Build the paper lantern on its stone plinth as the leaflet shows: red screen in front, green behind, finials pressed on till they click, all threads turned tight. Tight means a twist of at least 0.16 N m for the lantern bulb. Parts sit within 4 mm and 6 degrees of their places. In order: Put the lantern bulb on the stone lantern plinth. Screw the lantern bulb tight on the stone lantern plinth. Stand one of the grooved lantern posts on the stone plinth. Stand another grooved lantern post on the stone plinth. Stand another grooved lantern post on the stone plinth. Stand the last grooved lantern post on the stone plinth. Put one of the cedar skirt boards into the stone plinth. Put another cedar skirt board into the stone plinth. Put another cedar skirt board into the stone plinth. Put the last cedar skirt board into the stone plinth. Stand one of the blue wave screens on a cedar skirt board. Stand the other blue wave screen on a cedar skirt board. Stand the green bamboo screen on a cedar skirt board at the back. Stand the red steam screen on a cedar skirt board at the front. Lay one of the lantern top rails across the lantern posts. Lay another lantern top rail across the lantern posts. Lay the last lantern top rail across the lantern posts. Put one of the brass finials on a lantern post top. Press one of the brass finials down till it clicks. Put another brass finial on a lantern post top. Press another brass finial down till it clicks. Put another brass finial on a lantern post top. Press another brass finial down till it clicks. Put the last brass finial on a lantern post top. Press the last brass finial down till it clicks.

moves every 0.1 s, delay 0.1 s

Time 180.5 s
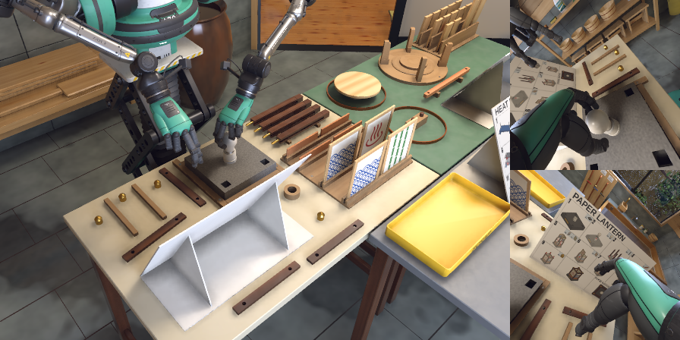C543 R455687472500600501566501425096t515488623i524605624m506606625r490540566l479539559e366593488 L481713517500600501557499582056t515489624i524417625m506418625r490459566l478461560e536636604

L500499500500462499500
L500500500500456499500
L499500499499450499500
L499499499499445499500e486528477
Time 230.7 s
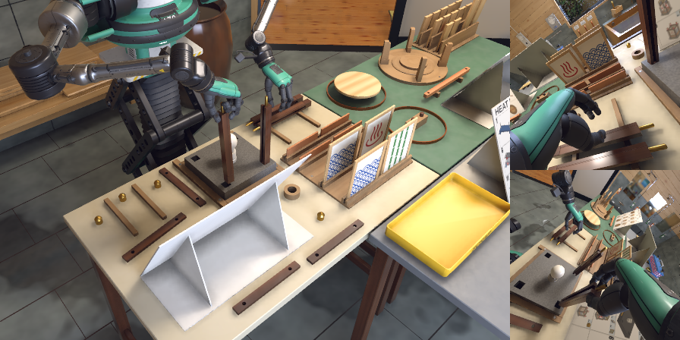C543 R478676490500600500576500565017t516535624i523567624m503567623r490540567l479539559e379636476 L519724574502599484426512566028t515475624i524432625m506432625r490460566l478461559e523634667

L512505510509507501500e503490498
L508507506e499500501
L503506504501500500500e500503501
hold
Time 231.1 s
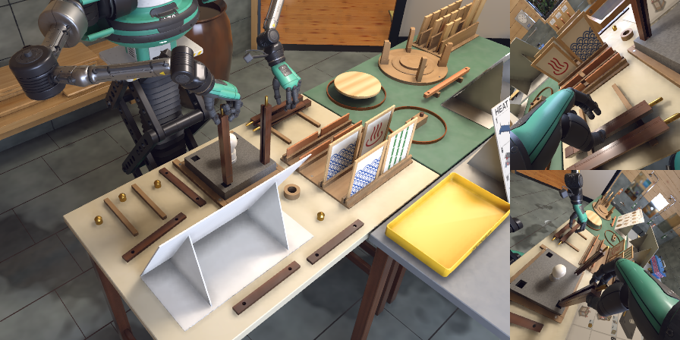C543 R478677490500600500576500565017t516535624i523567624m503567623r490540567l479539559e379636477 L524726579500600499434500575028t515475624i524432625m506432625r490460566l478461559e524628666

hold
hold
R501502499500498502500
R501504499500497503500
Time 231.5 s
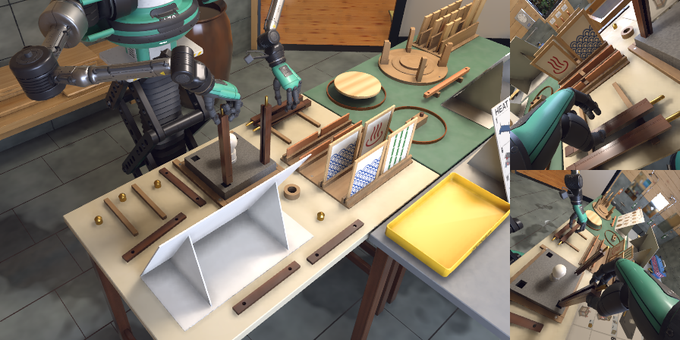C543 R478677490500600500576500565017t516535624i523567624m503567623r490540567l479539559e379636477 L524727580500600500434500575028t515475624i524432625m506432625r490460566l478461559e524628666

R501503499500497502500
hold
R500500500
hold
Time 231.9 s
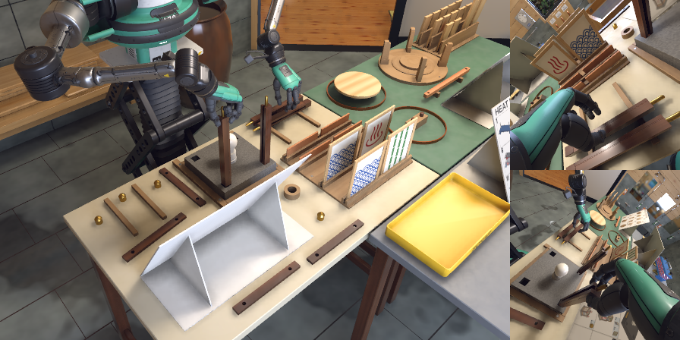C543 R479678490497600500574502568017t516535624i523567624m503567623r490540567l479539559e382637477 L524727580500600500434500575028t515475624i524432625m506432625r490460566l478461559e524628666

hold
R500502500
R500504500501500501500
R500506500
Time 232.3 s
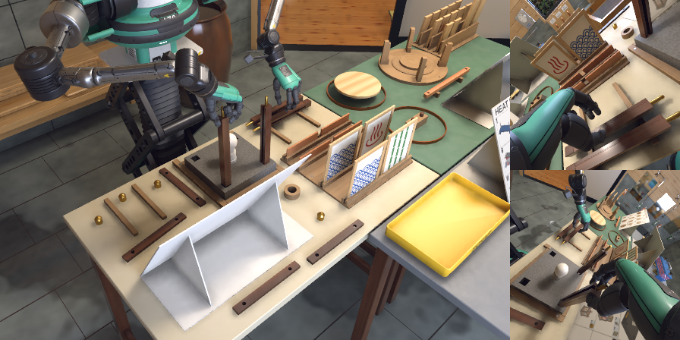C543 R479679490497600500574502568017t516535624i523567624m503567623r490540567l479539559e382637477 L524727580500600500434500575028t515475624i524432625m506432625r490460566l478461559e524628666

R500505500
R499505500
R499505500
R500506500
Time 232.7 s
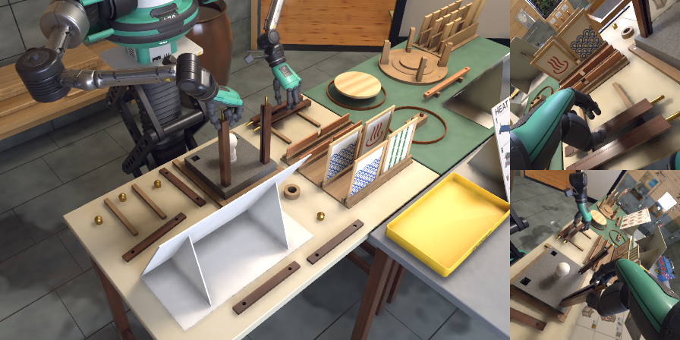C543 R478681490496600501574502568017t516535624i523567624m503567623r490540567l479539559e382638477 L524727580500600500434500575028t515475624i524432625m506432625r490460566l478461559e524628666

R500506500
R500506500
R500505500
R500505500
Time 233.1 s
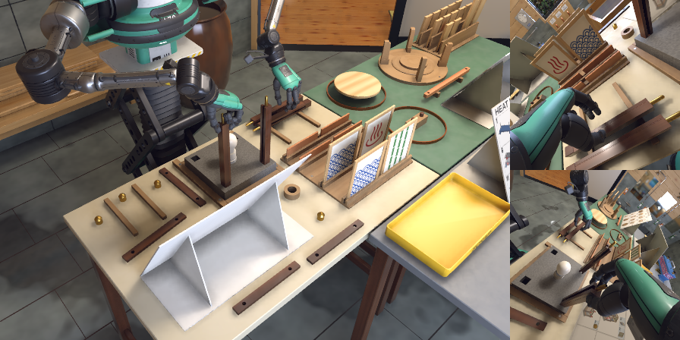C543 R478683490496600501574502568017t516535624i523567624m503567623r490540567l479539559e382639477 L524727580500600500434500575028t515475624i524432625m506432625r490460566l478461559e524628666

R500505500
R500505501
R500505501
R500506500
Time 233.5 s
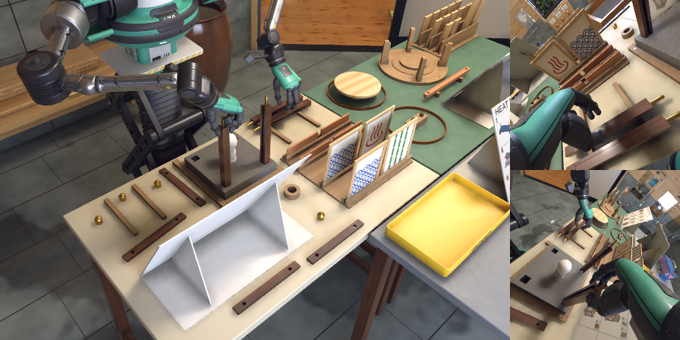C543 R478686490496600501574502568017t516535624i523567624m503567623r490540567l479539559e382640477 L524727580500600500434500575028t515475624i524432625m506432625r490460566l478461559e524628666

R499506500
R500500500
hold
hold
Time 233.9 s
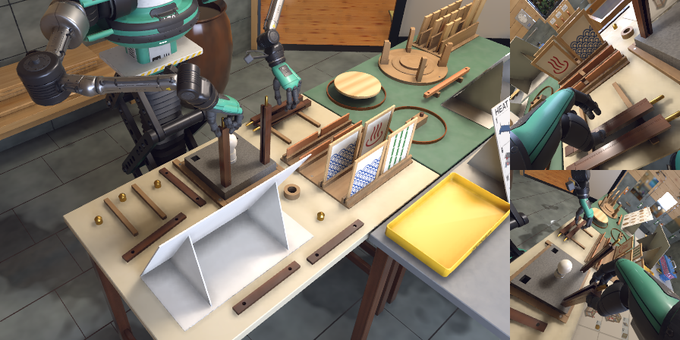C543 R478686490496600501574502568017t516535624i523567624m503567623r490540567l479539559e382640477 L524727580500600500434500575028t515475624i524432625m506432625r490460566l478461559e524628666

hold
R499500500
hold
hold
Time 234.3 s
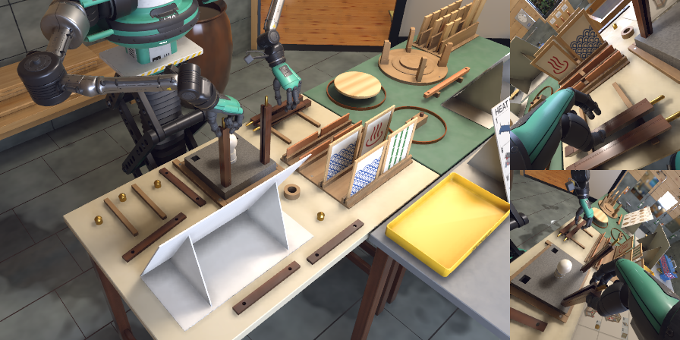C543 R479686490496600501574502568017t516535624i523567624m503567623r490540567l479539559e382640477 L524727580500600500434500575028t515475624i524432625m506432625r490460566l478461559e524628666

L499503500
L498509502500501500500
L498515502
L499518501
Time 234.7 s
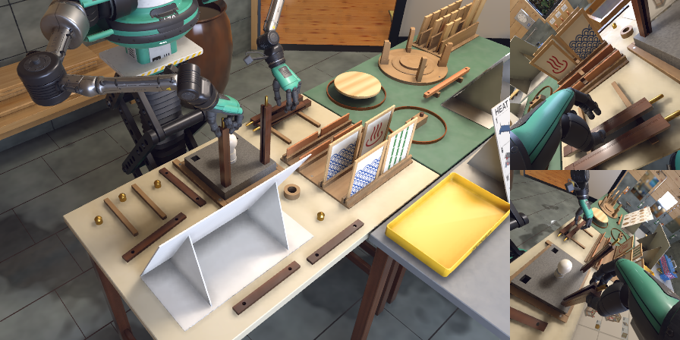C543 R478686490496600501574502568017t516535624i523567624m503567623r490540567l479539559e382640477 L524729580500600500434500575028t515475624i524432625m506432625r490460566l478461559e524630666

L500519501
L500516500
L499511500
hold
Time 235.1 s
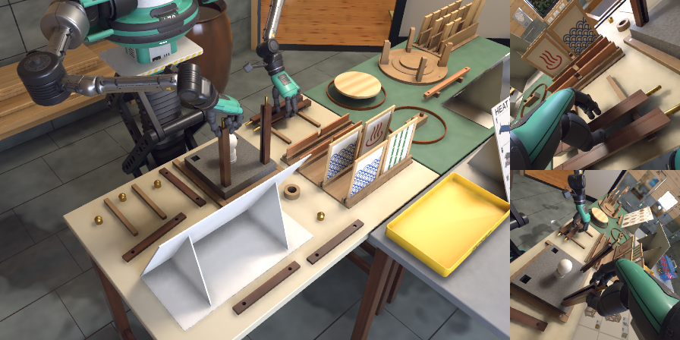C543 R478686490496600501574502568017t516535624i523567624m503567623r490540567l479539559e382640477 L524737580500600500435500576027t515474624i524432625m506432625r490460566l478461559e521641669

hold
hold
Lt500493500i498503500m498504500
Lt501487498i498507498m498507497
Lt501486497i499507498m499507497
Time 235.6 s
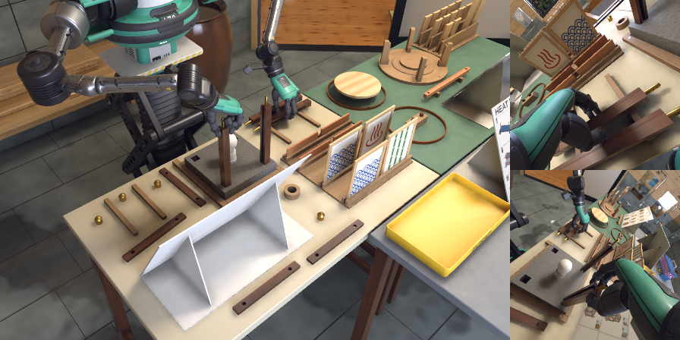C543 R478686490496600501574502568017t516535624i523567624m503567623r490540567l479539559e382640477 L524737580500600500435500576026t515473624i523433625m505433625r490460566l478461559e521641669

Lt502484495i499507498m500507497
Lt501484495i500507498m500507497
hold
hold
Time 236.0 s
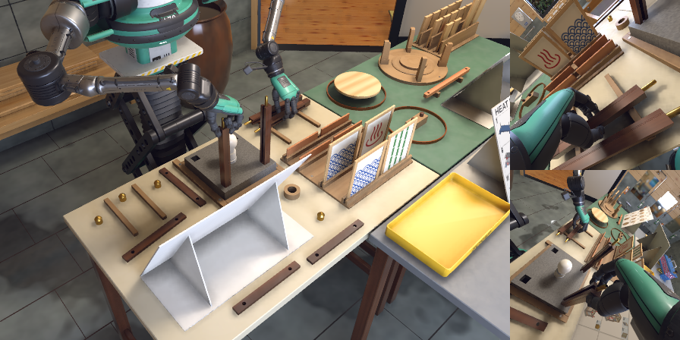C543 R478686490496600501574502568017t516535624i523567624m503567623r490540567l479539559e382640477 L524737580500600500435500576017t516467624i522435624m504436624r490460566l478461559e521641669

hold
hold
Rt500508498i500496499m500497499
R499500500t499500500i500499500m500499500 L500498500
Rt500499500i500501500m500501500 L500490500
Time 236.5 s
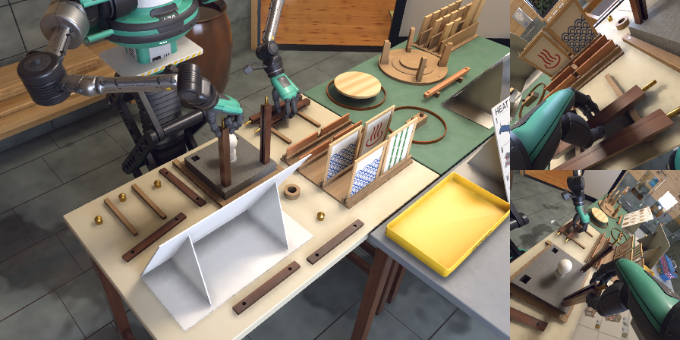C543 R478686490496600501574502568018t516534624i523567624m503567623r490540567l479539559e382640477 L524737580500600500435500576017t516467624i523436624m503436624r490460566l478461559e521641669

R499499500t500499500i500502500m500502500 L500481499
R500491500t500499500i500503500m500503500 L500478496
R500480500t500498500i500503500m500503500 L499478489500500501500
R500469501t500490500i500507501m501507501 L498477478497501505500
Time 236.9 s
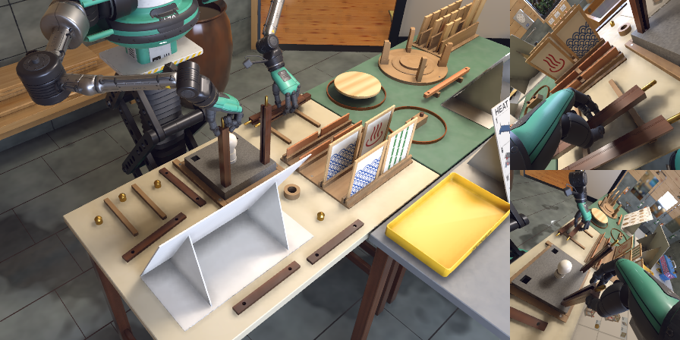C543 R478684490496600501574502568022t515532625i523570624m503570623r490540567l479539559e381640477 L524730579500600500434500576017t516467624i523436624m503436624r490460566l478461559e523634667

R501462502500501500500t500489500i501506501m502506502 L497476469495502510500
R507462509500503500500t500491500i501504501m502503502 L495474462492504515500
R514465518500505500500i501500501m502500501e511484499 L494473458490504519500
R523471530500509499500t500498500i500497500m501498500e517485500 L493474459488505522500
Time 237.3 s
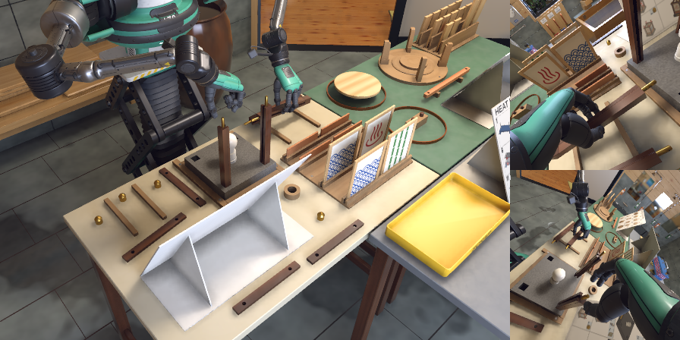C543 R480669492497600501575502566039t515522625i524576625m505575625r490540567l479539559e383635476 L521720565483598492438496578017t516467624i523436624m503436624r490460566l478461559e523637667

R530477540500513499500m501498500e523486501 L492477461487505523500
R533486545499515499500r500500499e526487502 L491480465486505525500
R534493547499516499500e530488504 L491482468486506527500
R536494548500515498500e534487507 L492483472485506528500
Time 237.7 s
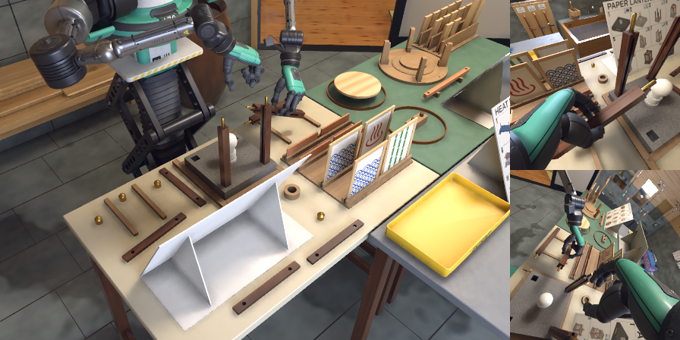C543 R492661509497600500586502550037t515521625i523573625m506573625r490540566l479539559e392629477 L516710549450584477447491584017t516467624i523436624m503436624r490460566l478461559e522649664

R537492548500514498500 L493485476484506529500e488541485
R539487547500511499500 L495488482484506530500
R540482546500508499500 L498488488483506530500
R539480542500505499500 L505487495483506530500
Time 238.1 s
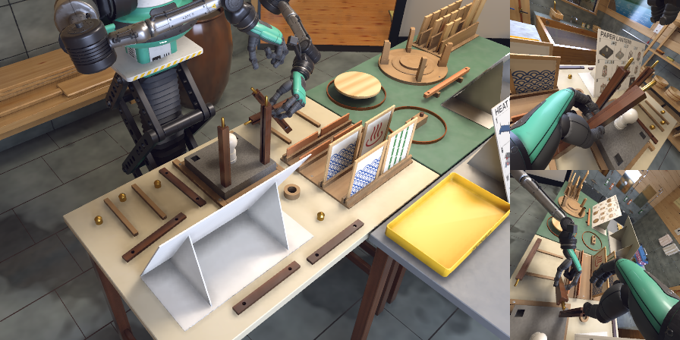C543 R508657529499600500594501534037t515521625i523573625m506573625r490540566l479539559e409623482 L513703539419549468459491591017t516467624i523436624m503436624r490460566l478461559e518666658

R535480537500503499500 L511485501483506530500
R526484527 L519481507486506526500
R517489518 L524479512489505520500
R508494509 L524480513494502511500
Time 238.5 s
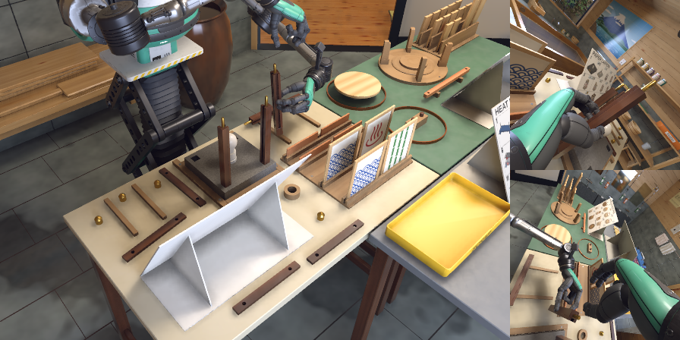C543 R522650543499600500595501531037t515521625i523573625m506573625r490540566l479539559e426617492 L518694540405507470469498595017t516467624i523436624m503436624r490460566l478461559e511680648

L518484510
L510490506
L503496502500501500500
hold
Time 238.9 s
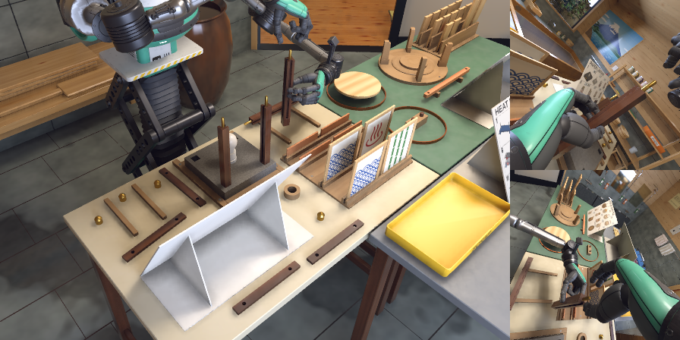C543 R523649545500600500595500531037t515521625i523573625m506573625r490540566l479539559e429616494 L525688544404500470470499596017t516467624i523436624m503436624r490460566l478461559e512680647

hold
R500500500
hold
R500503499
R500509496502500500500
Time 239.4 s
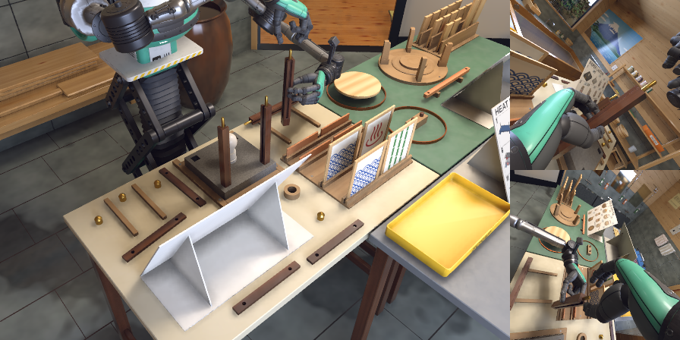C543 R523649544500600500595500531037t515521625i523573625m506573625r490540566l479539559e429617494 L525688544404500471471499596017t516467624i523436624m503436624r490460566l478461559e512680646

R501516494503499501500e497508496
R502522494503498501500
R501525495503499500500
R500525498
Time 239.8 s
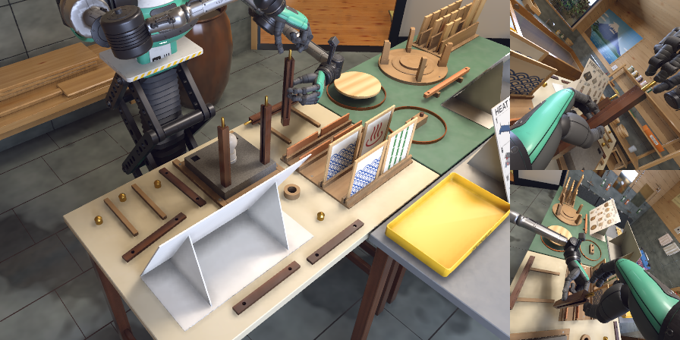C543 R524656542499600504595500532037t515521625i523573625m506573625r490540566l479539559e428620493 L525688544404500471471499596017t516467624i523436624m503436624r490460566l478461559e512680646

R499522501
R500519502
R500514501
R500506501
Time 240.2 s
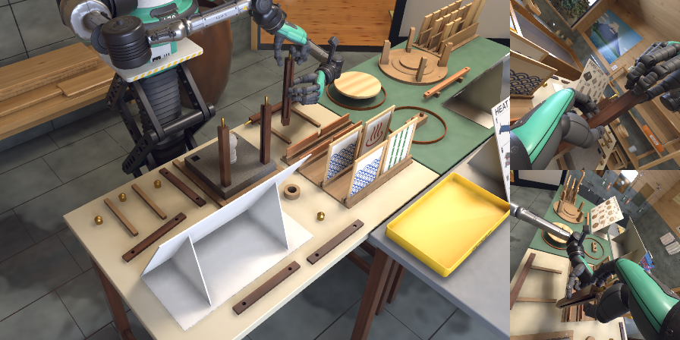C543 R523665543499600505595499532037t515521625i523573625m506573625r490540566l479539559e427625492 L525688544404500471471499596017t516467624i523436624m503436624r490460566l478461559e512680646

hold
hold
Rt501508500i498497501m498496501
Rt500510500i499497501m498495500
Rt501515498i499493499m498493498
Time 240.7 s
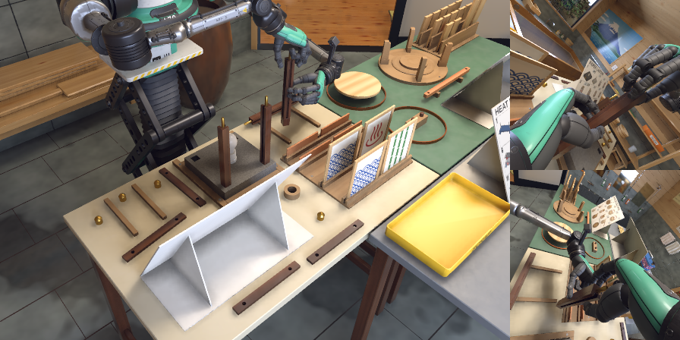C543 R523666543499600505595499532033t516524625i522572626m505571626r490540566l479539559e427626492 L525688544404500471471499596017t516467624i523436624m503436624r490460566l478461559e512680646

Rt502516497i500492499m499493498
Rt502515496i500492498m500493497
Rt502515495i500493498m500493497
Rt501515495i500493498
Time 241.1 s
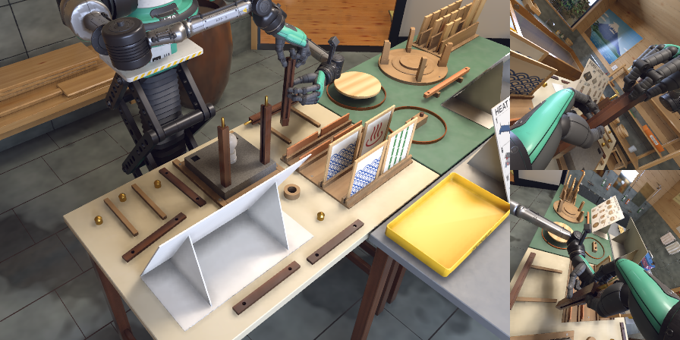C543 R523666543499600505595499532017t516534624i523566625m504566624r490540566l479539559e427626492 L525688544404500471471499596016t516467624i523436624m503436624r490460566l478461559e512680646

Rt501515495
hold
Rt501515495
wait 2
Lt500492498i500504499m500504499
R499500500 Lt500499500i500501500m500501500
Lt500501500i500499500m500499500
L501499501t500501500i500498500m500498500
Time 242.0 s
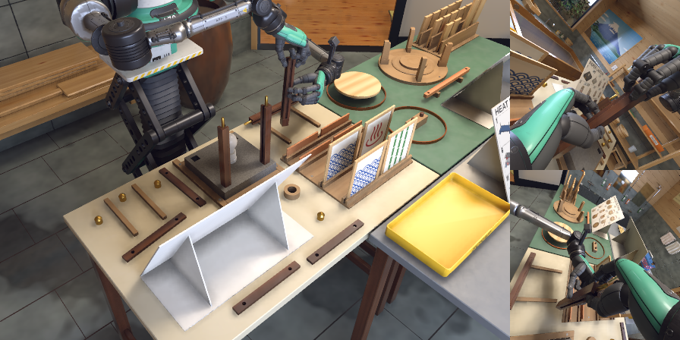C543 R523666543499600505595499532016t516535624i523566625m504566624r490540566l479539559e427626492 L525688544404500471471499596018t516468624i523435624m503436624r490460566l478461559e512680646

L510499503t500501500i500498500
R499500500 L520500506
R493503500500499500500 L529500509t500501500
R485505499499497500500 L531500510500500499500t500503500m501499500
